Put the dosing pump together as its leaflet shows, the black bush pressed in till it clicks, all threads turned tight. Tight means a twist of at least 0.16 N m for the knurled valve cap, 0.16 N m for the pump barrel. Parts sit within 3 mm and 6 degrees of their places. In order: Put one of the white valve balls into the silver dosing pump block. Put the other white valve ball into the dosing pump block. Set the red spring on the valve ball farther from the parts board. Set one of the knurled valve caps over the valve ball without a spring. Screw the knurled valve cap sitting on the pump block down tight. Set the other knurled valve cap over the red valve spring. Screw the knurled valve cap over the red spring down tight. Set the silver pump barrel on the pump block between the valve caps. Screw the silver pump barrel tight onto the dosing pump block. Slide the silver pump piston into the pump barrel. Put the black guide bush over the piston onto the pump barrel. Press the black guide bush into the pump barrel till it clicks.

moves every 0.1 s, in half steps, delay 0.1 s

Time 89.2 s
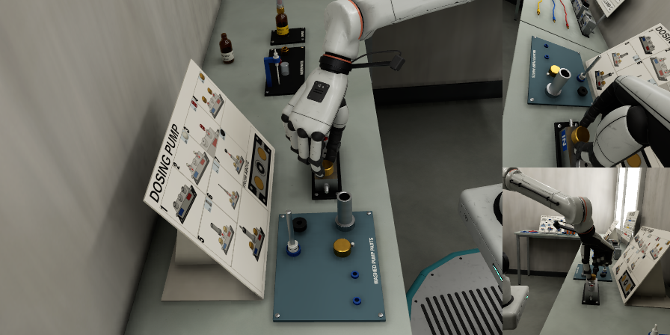C541 R513684453500600500436500423014t519540677i523588679m510563598r486559588l469558579e622591443

Rt501496499i499505499
Ri500505500
Rt494498500i506502500
Rt486503500i513498500
Rt481508500i517493500
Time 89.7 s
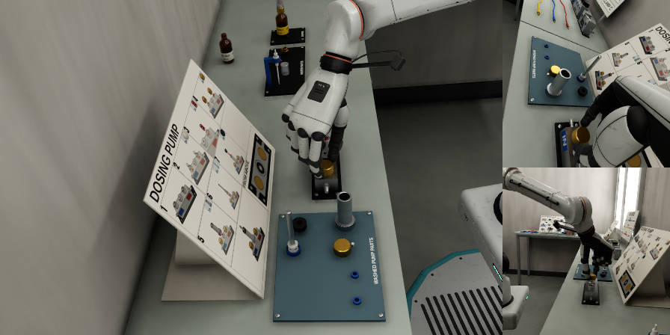C541 R513684453500600500436500423020t517536676i526592678m510563598r486559588l469558579e622591443

Rt485510500i515491500
Rt492509500i505490500
Rt504511499i497488498
Rt510513499i492486497
Rt512509500i494491497
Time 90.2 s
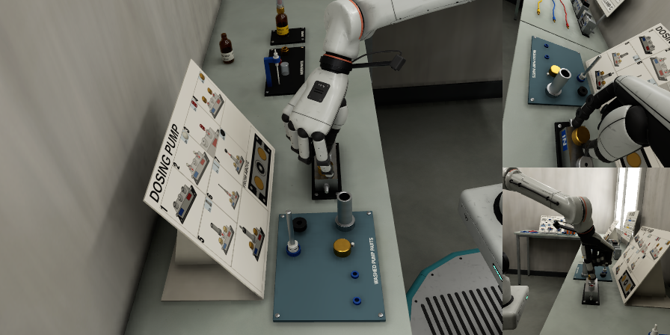C541 R513684453500600500436500423001t502549676i540579678m510563598r486559588l469558579e622591443

Rt512508500
Rt513508499i494492496
Rt513508498i493492496
Rt514508497i492492496
Rt515510497i492491496
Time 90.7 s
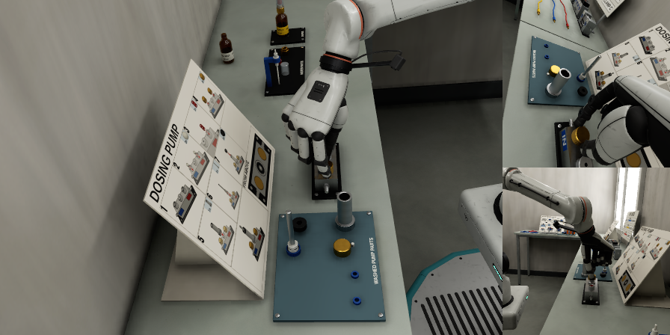C541 R513684453500600500436500423008t508544677i534584679m510563598r486559588l469558579e622591443

Rt515511497i492490496
Rt514513496i493489495
Rt514514496i495488496
Rt508499500i496501500
Rt506497500i498504500
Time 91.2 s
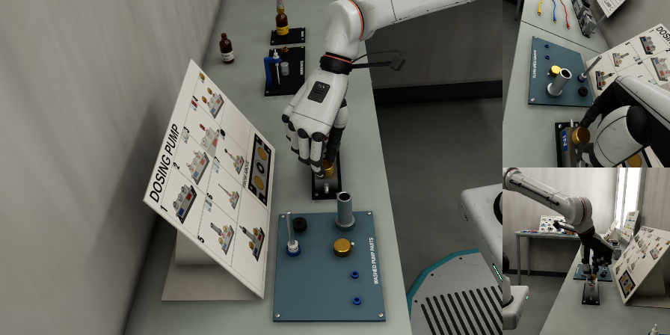C541 R513684453500600500436500423015t517540676i523588679m510563598r486559588l469558579e622591443

Rt504496500i499505500
Rt498498500i504503500
Rt489501500i510500500
Rt482506500i516494500
Rt483509500i516491500
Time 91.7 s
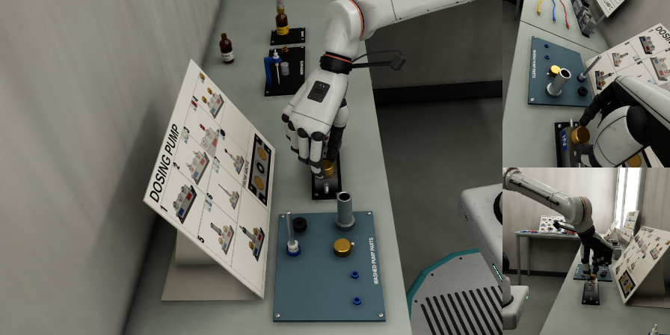C541 R513684453500600500436500423016t512539677i533591679m510563598r486559588l469558579e622591443

R500500502t488509499i509491499
Rt496511498i500490498
Rt502515497i494487497
R498502500500500500500t509514498i493487497
Rt511509499i495491497
